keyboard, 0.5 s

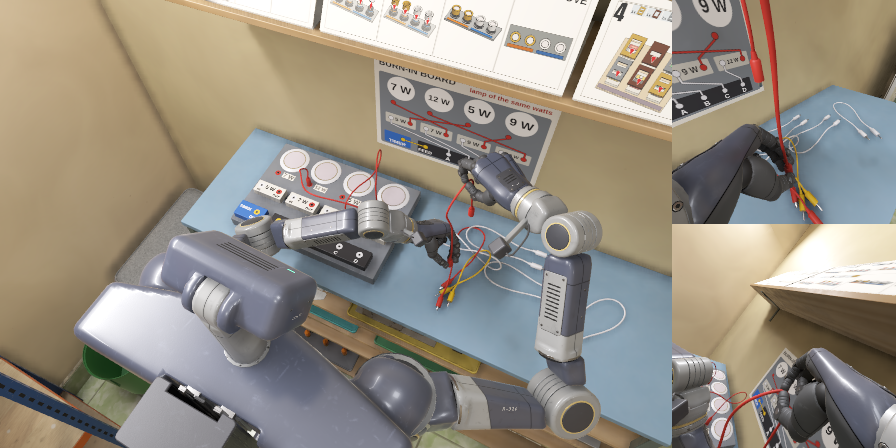R 168 801 606, -35 77 54, -40 -64 66, 0, tips 18 38 106, 19 51 108, 7 45 63, -10 43 56, -22 42 51. L 160 1082 592, 36 86 -36, -77 5 -64, 7, tips 15 -35 124, 24 -58 126, 7 -57 125, -10 -40 66, -21 -39 59. Base. Camera 1202, -8 83 55, 100 9 0

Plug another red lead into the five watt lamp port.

L> x7 thumb 0 -2 -1 index 0 2 1 middle -1 3 -1 ring 0 0 -4 little 1 0 -2
